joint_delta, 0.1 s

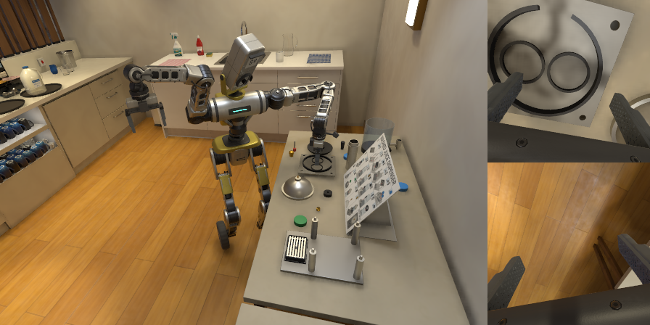R joints 142 -13 98 79 41 104 106, 345 -429 461, 0 0 -100, -10 100 0, 110. L joints 61 92 -75 130 -99 78 98, 291 361 84, 0 0 -100, 86 -51 0, 103. Torso joints 362. Base. Camera 1454 -307 941, -81 18 -55, 27 96 -8

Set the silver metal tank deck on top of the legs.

L500499500500499500499500 B500500500
